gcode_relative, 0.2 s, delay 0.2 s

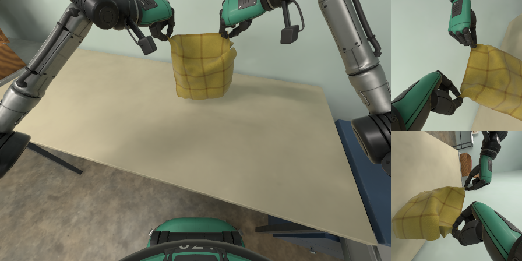R 639 -99 1068, 66 -1 -75, 4 100 2, 0, tips 13 40 123, 17 54 124, 7 45 62, -10 43 56, -22 42 51. L 635 90 1067, 61 0 -79, -56 71 -43, 0, tips 16 -41 123, 17 -53 124, 7 -45 63, -10 -42 56, -22 -41 51. Base. Head 0 45. Camera 148 0 1254, 58 0 -81, 0 -100 0

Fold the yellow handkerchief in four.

T1 G91 G1 X-3.8 Y0.2 Z-15.7
T2 G91 G1 X-3.0 Y0.3 Z-16.9
